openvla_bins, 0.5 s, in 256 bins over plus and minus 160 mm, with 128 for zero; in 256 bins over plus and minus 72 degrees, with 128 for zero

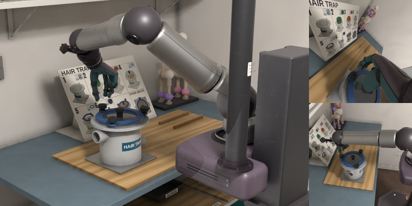R -182 -27 1633, 0 96 29, 54 -25 81, 40, tips 14 19 124, 24 74 125, 7 74 125, -10 40 66, -21 39 60. Base. Camera 685, 0 -96 -29

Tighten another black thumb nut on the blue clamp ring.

139 137 96 127 44 103 106 128 128 128 128 128 128 128 128 128 128 128 128 128 128 128 128 128 128
